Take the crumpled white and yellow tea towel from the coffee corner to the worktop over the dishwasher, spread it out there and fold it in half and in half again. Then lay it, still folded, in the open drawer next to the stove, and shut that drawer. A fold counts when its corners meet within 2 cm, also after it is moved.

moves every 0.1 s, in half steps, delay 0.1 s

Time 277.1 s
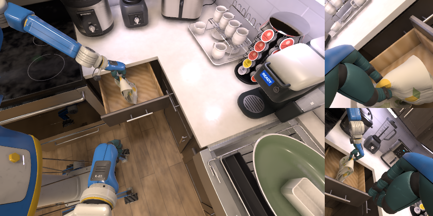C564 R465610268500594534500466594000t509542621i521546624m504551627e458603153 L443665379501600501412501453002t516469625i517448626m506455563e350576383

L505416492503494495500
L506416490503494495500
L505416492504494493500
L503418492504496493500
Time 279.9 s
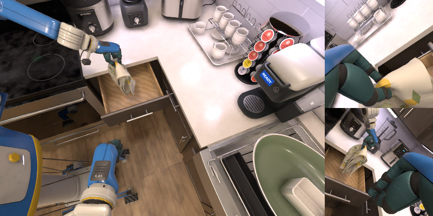C564 R465610268500594534500466594000t509542621i521546624m504551627e458603153 L446635377507600505416509447002t515469625i517448626m506455563e342566379

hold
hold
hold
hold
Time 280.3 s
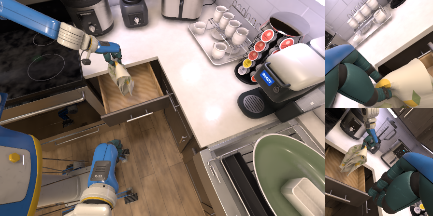C564 R465610268500594534500466594000t509542621i521546624m504551627e458603153 L446635377507600505416509447002t515469625i517448626m506455563e342566379

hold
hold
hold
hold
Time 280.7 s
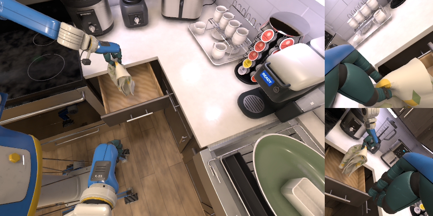C564 R465610268500594534500466594000t509542621i521546624m504551627e458603153 L446635377507600505416509447002t515469625i517448626m506455563e342566379

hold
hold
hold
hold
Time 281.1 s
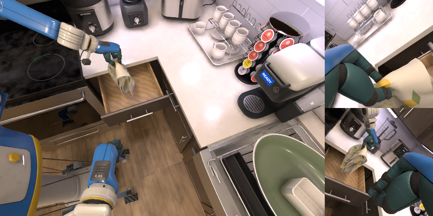C564 R465610268500594534500466594000t509542621i521546624m504551627e458603153 L446635377507600505416509447002t515469625i517448626m506455563e342566379

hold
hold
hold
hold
